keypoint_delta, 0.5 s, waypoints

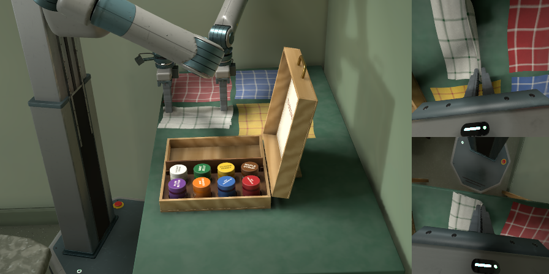R -180 923 1700, 0 100 -1, 1 1 100, 2. L 14 923 1698, 0 100 0, 1 0 100, 9. Base. Camera 1751, -3 52 85, 100 5 0

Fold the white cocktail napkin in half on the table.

R500509510499500505499499496 L500509511500500494500500503 B500500500
